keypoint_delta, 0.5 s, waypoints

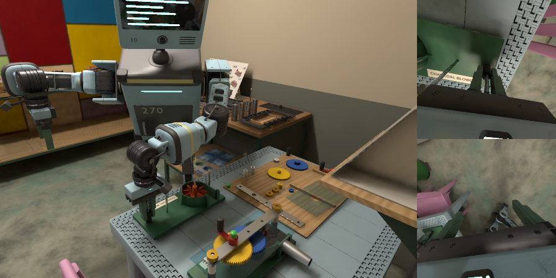R -560 377 823, 0 100 -1, -65 1 76, 110. L -176 540 643, 0 100 1, -74 1 -68, 18. Base. Camera 1308, 1 40 92, 100 -2 0

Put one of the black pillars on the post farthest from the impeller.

R500501499500500502500499501 L500504500488499489510499511 B500500500
